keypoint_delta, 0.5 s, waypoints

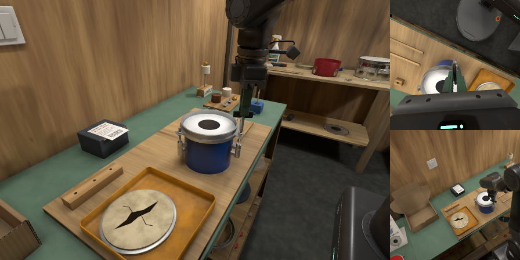R 130 215 488, 0 100 0, -1 0 -100, 7. Base. Camera 1230, 1 49 87, 100 -2 0

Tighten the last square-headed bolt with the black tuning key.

R499500500518500481481500520
